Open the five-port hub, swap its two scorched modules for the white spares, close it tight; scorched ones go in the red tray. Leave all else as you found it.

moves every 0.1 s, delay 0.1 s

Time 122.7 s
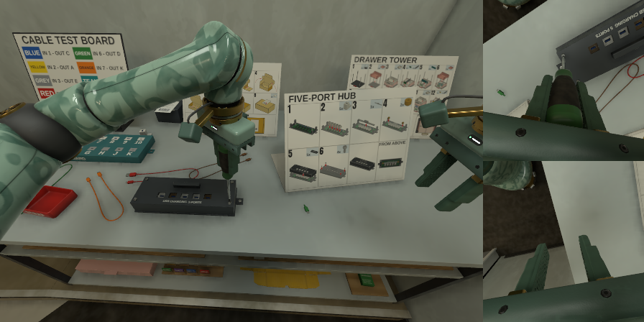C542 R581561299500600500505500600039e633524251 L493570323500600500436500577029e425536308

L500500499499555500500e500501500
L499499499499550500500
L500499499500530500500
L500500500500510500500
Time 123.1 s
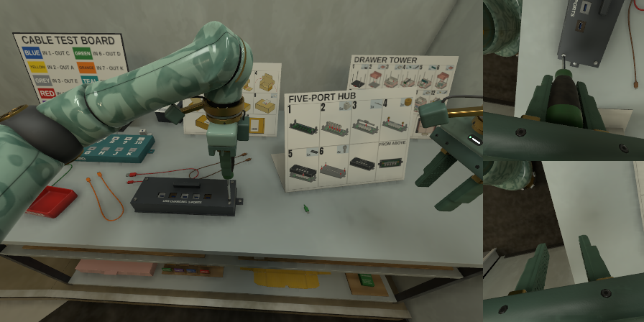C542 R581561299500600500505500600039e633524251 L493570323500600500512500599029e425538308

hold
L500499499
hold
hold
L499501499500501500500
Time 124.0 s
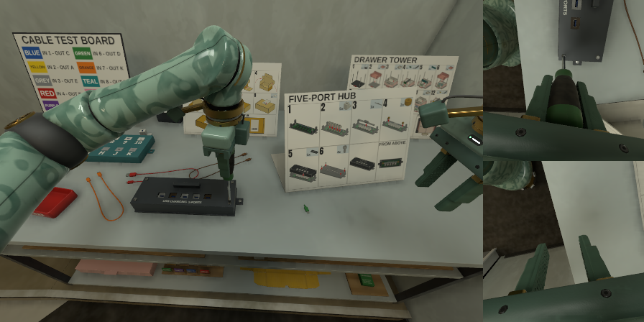C542 R581561299500600500505500600039e633524251 L493571323500600500522500598029e425540308

L500505500500455500500
L500505500499446500500
L499505500499444500500
L499505499500444500500
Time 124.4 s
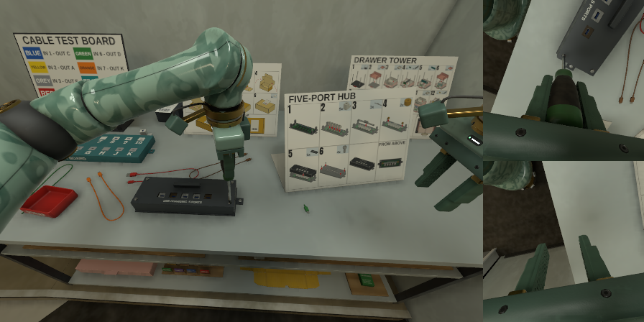C542 R581561299500600500505500600039e633524252 L493571324501600501466499594029e424534308

L499505499499444500500
L500505499499444500500
L500505499499444500500
L500505499499444500500
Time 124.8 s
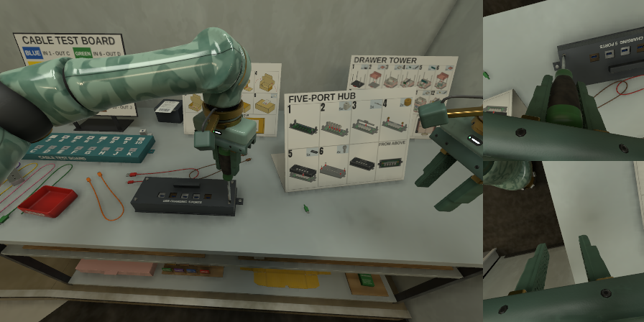C542 R581561299500600500505500600039e633524252 L493571324501600501407500537029e422524306

L500505499499444500500
L500505499499444500500
L500505499499444499500
L500505499499444499500
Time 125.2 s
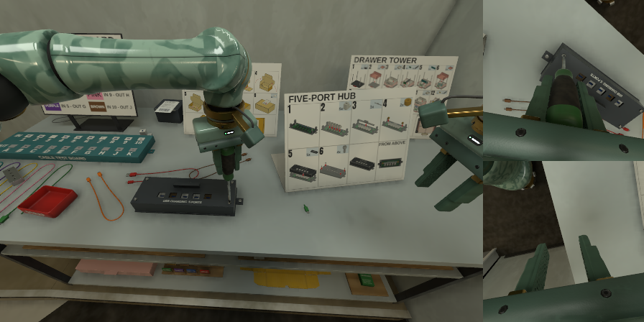C542 R581561299500600500505500600039e633524252 L493571324500600501411500455029e423514304

L501505499499444499500
L501505499499444499500
L501504499499443499500
L500504500500443499500
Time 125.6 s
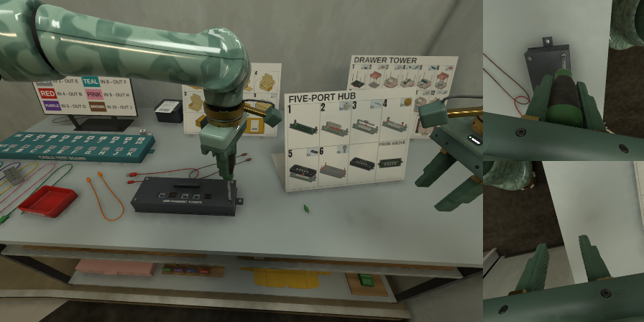C542 R581561299500600500505500600039e633524252 L493571324499600501475501403029e425505300

L500504500500444499500
L500504500500444499500
L500504500500444499500e504491495
L500504500500444499500e502498499
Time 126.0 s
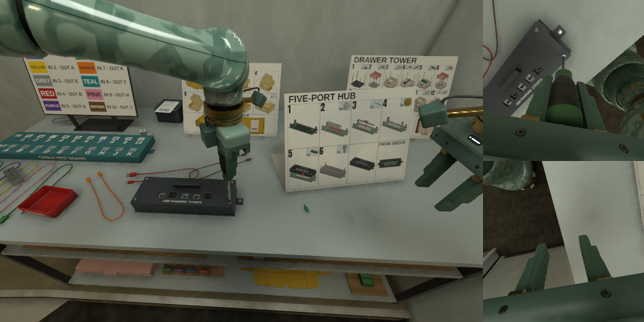C542 R581561299500600500505500600039e633524252 L493571324499600500557501418029e429496296

L500504500500444499500e500500500
L500504500501444499500e499502501
L500504500501443499500e499502501
L500504500501444499500e499502501
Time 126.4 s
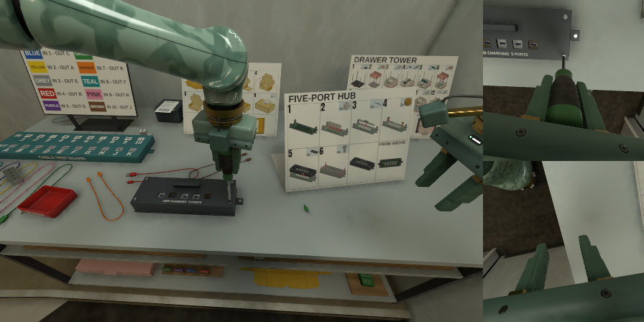C542 R581561299500600500505500600039e633524252 L493571324499600500599501488029e429495296

L500504500500444499500e500501501
L500504500500443499500e505493496
L500504500501444500500
L500504499501444500500
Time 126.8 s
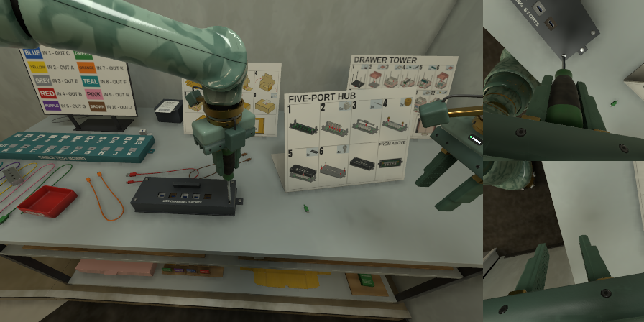C542 R581561299500600500505500600039e633524252 L493571324500600500574500567029e430493295

L500503500500448500500
L500498500500467500500
L500494499500492500500
L499493499500521500500
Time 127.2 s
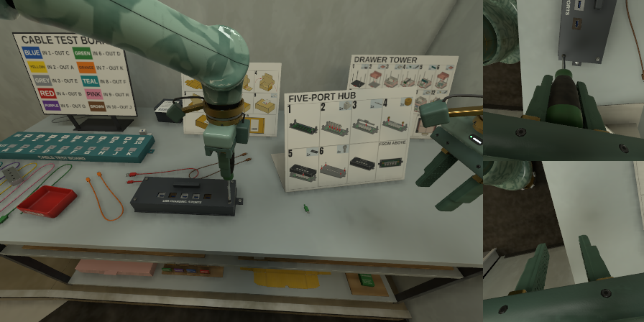C542 R581561299500600500505500600039e633524251 L493571323500600500514500599029e435486289

L499497500500545500500
L500500500500554500500
L500500500499555500500
L500500500499555501500
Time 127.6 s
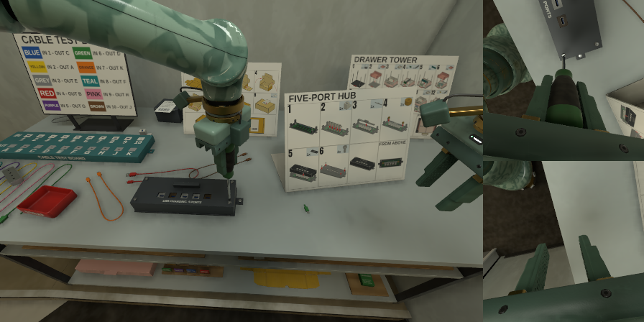C542 R581561299500600500505500600039e633524251 L493569323500600500564500577029e430491293

L500500500500555500500
L500500500500555500500
L499500499500555501500
L500500499499555501500
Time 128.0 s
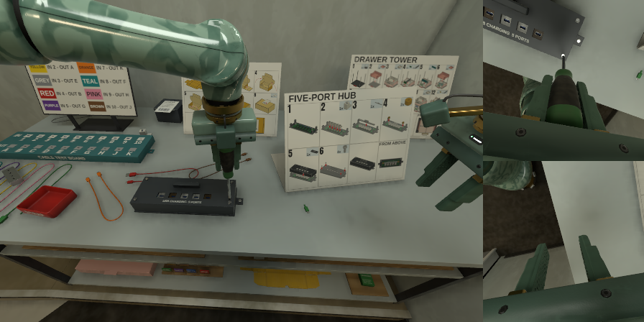C542 R581561299500600500505500600039e633524251 L493569323500600500600500502029e425502299

L500500499499555500500
L500500500500555500500
L500500499500556500500
L500500499500556501500
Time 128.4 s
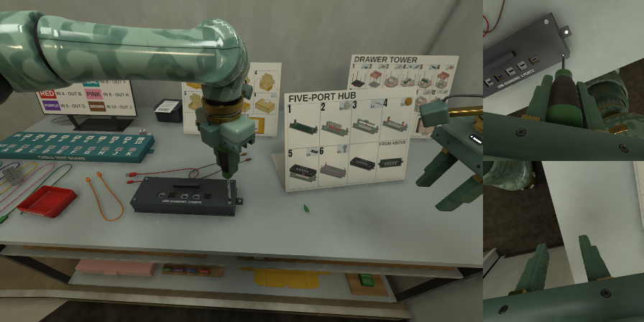C542 R581561299500600500505500600039e633524251 L493569323500600500567500426029e423511302

L500500499500555501500
L500500499499555501500
L500500499499555501500
L501500499500555500500
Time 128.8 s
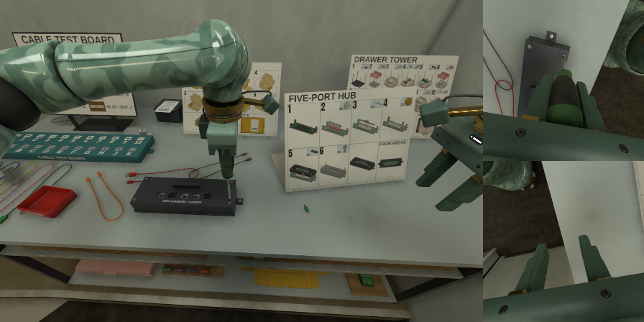C542 R581561299500600500505500600039e633524251 L493569323500600500488500401029e422521305

L500500499500555500500
L500499499500556501500
L500499499500555501500
L500500500499555500500
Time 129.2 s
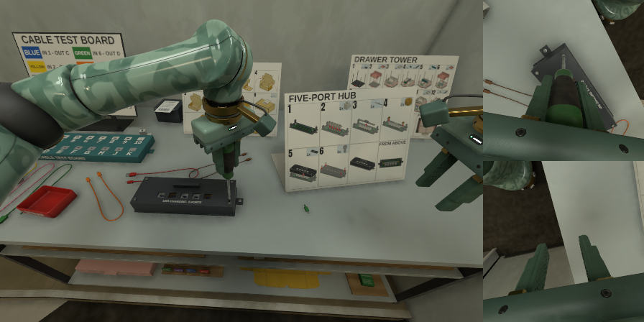C542 R581561299500600500505500600039e633524251 L493569323500600500417500444029e423530307

L500500500499552500500e503514501
L500500499500531500500
L500499499500510500500
hold
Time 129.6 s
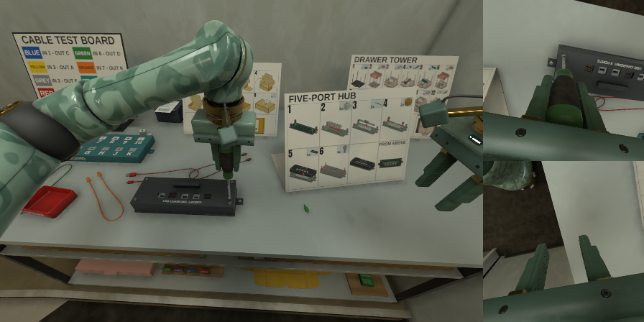C542 R581561299500600500505500600039e633524251 L493570323500600500401500510029e425536307

hold
L500501499
L500503499
L500505500
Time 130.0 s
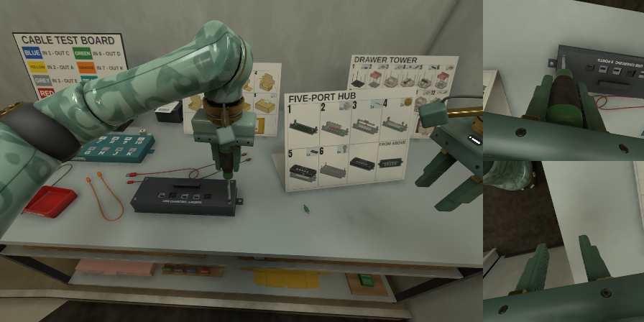C542 R581561299500600500505500600039e633524251 L493570323500600500401500512029e425536307

L500506500500496500500
L500505499500476500500
L500504499500454500500
L499504499500444499500
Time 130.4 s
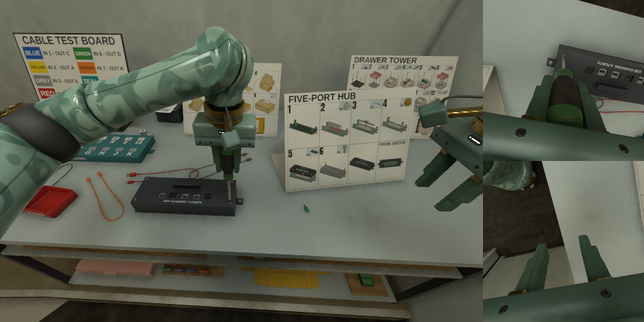C542 R581561299500600500505500600039e633524252 L493571324500600501400500496029e424535308

L499504500499443499500
L500504500499443500500
L501504499500442500500e500481497
L500504499500442499500
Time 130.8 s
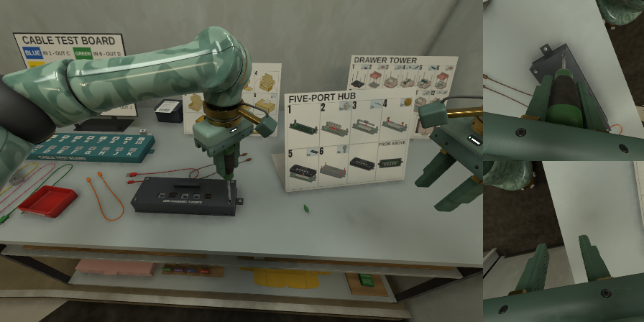C542 R581561299500600500505500600039e633524252 L493571324500600501437500422029e423524306

L500504500500442499500
L500504500499443499500
L500504500500443499500
L501504499500442499500
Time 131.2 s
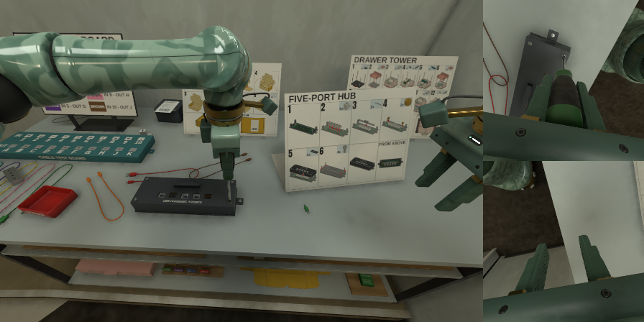C542 R581561299500600500505500600039e633524252 L493571324500600500520500402029e423515304

L500504500500442499500
L500504500500442499500
L500504500500443499500
L500504500500442499500
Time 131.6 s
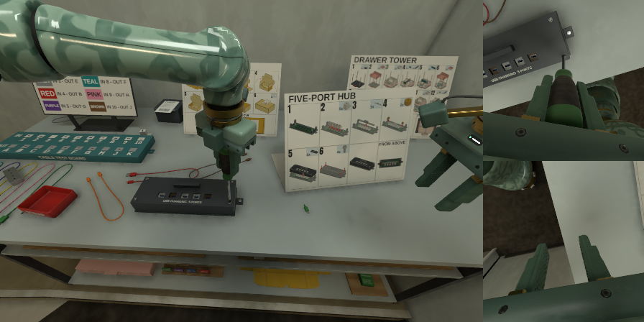C542 R581561299500600500505500600039e633524252 L493571324500600500588500452029e425505300

L500503500500442499500
L500503500500443499500
L500503500500443500500e508487493
L500503499500442500500
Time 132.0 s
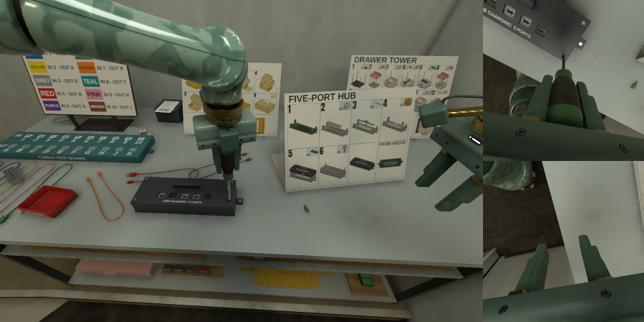C542 R581561299500600500505500600039e633524252 L493571324500600500593500537029e429495296

L500503499501443500500
L500503499501443499500
L500503499500446499500
L500503500500467500500
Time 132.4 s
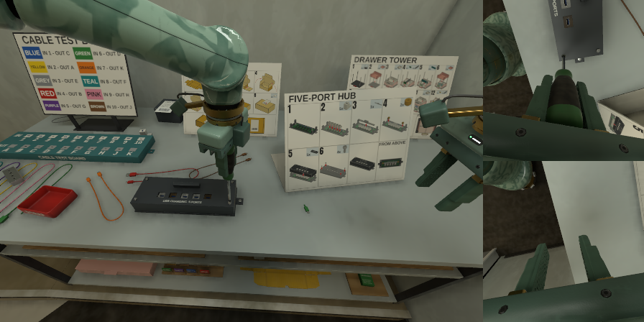C542 R581561299500600500505500600039e633524252 L493571324500600500531500595029e434488291

L500503500500488500500
hold
hold
L500497500
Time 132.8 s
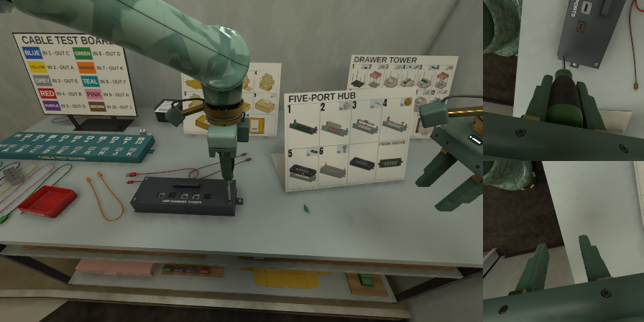C542 R581561299500600500505500600039e633524252 L493571324500600500502500600029e437485289

L499493500500504500500
L499493500500523500500
L500497499499544500500
L500500500499554500500
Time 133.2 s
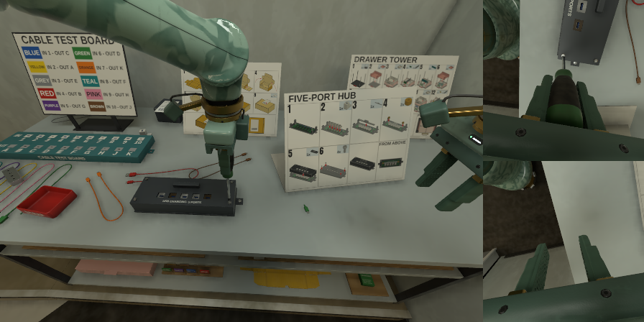C542 R581561299500600500505500600039e633524251 L492569324500600500518500598029e434486289

L500500501500556500500
L500500500500555500500
L500500499500555501500
L500500499500555501500
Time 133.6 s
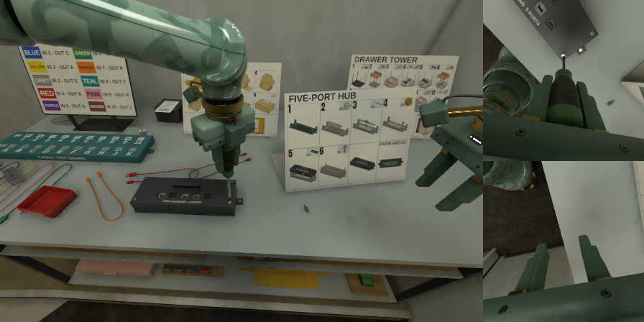C542 R581561299500600500505500600039e633524251 L493569324500600500585500552029e428496296

L500500500499556500500
L500500500499555500500
L500500499500555500500
L500500499500555501500
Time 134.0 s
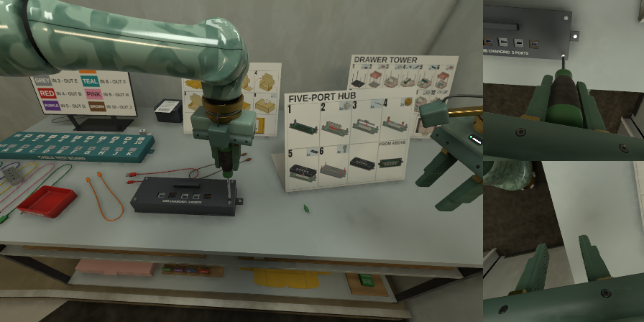C542 R581561299500600500505500600039e633524251 L493569324500600500595500470029e424506300

L501500499500555501500
L501500499500556500500
L500500499500555500500
L500500498500555501500
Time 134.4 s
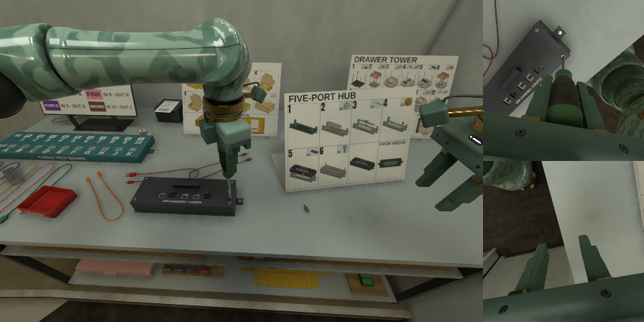C542 R581561299500600500505500600039e633524251 L493569324500600500539500408029e422515304

L500500498500555501500
L500500499499555501500
L500500499499555501500e502523504
L500499499500555500500
